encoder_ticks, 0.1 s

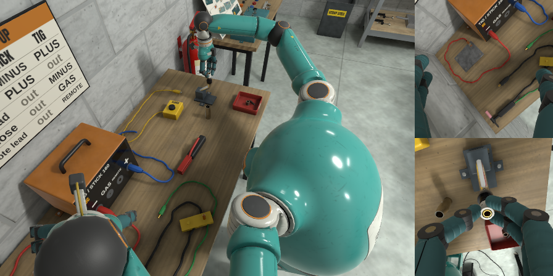R joints 107 74 -69 84 -80 102 -55, 543 -316 165, -4 -3 -100, 1 -100 3, 6, tips 0 -11 145, 12 10 147, -12 14 147. L joints 107 138 -39 108 -52 95 -115, 298 446 423, 60 -10 -80, -55 -77 -31, 126, tips 0 75 145, 12 -74 147, -12 -74 147. Torso joints 425. Base. Camera 31 453 840, 36 -52 -78, -84 -54 -3
3262,2887,1268,3007,1136,3209,1428,6,0,-11,145,12,10,147,-12,14,147,3263,3621,1608,3279,1462,3126,739,126,0,75,145,12,-74,147,-12,-74,147,425,0,0,2048

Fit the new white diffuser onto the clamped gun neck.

3256,2888,1267,3011,1133,3202,1429,0,0,3,138,12,1,143,-12,-1,141,3263,3621,1608,3279,1462,3126,739,126,0,75,145,12,-74,147,-12,-74,147,425,0,0,2048
